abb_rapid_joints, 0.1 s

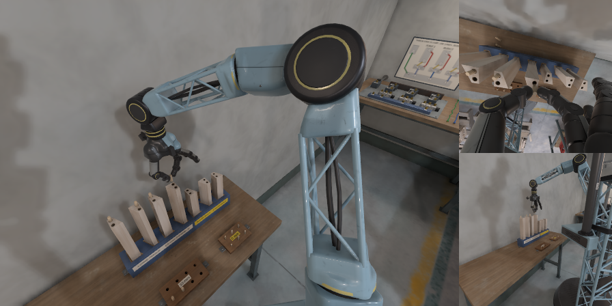R joints 10 34 61 100 -34 69 106, 594 340 357, 0 -5 -100, 71 -70 4, 6, tips 0 -17 176, 30 111 167, 0 13 178, -30 111 167. Torso joints 467. Base. Camera 25 193 909, 76 -10 -64, -13 -99 0
MoveAbsJ [9.8,34.2,60.8,99.6,-34.3,68.5,105.8], vmax, fine, tool0;
g_MoveTo 6.4;
Set_thumb [0.0,-17.1,175.5];
Set_index [30.3,110.8,167.3];
Set_middle [0.0,12.6,177.9];
Set_ring [-30.3,110.5,167.3];
Set_torso [467.0];
Set_base [0.0,0.0,0.0];

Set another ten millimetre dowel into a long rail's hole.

MoveAbsJ [9.5,34.6,60.4,99.7,-34.6,68.0,105.9], vmax, fine, tool0;
g_MoveTo 0.0;
Set_thumb [0.0,-15.2,174.8];
Set_index [30.3,111.8,167.4];
Set_middle [0.0,8.9,176.2];
Set_ring [-30.3,110.9,167.2];
Set_base [0.1,0.0,0.0];
